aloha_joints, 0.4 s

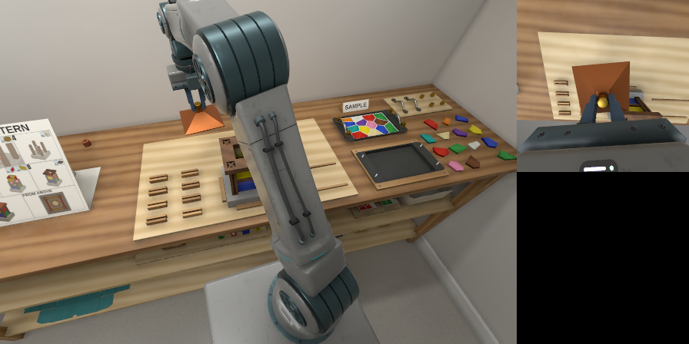R joints -21 29 -11 76 6 75 6, 609 133 264, 0 0 -100, 6 -100 0, 21. Torso joints 526. Camera -4 129 681, 59 -18 -78, -29 -96 0
[-0.361, 0.505, -0.189, 1.333, 0.096, 1.306, 0.108, 0.19, 0.526]

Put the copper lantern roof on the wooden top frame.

[-0.353, 0.241, -0.223, 1.684, 0.052, 1.223, 0.129, 0.08, 0.526]
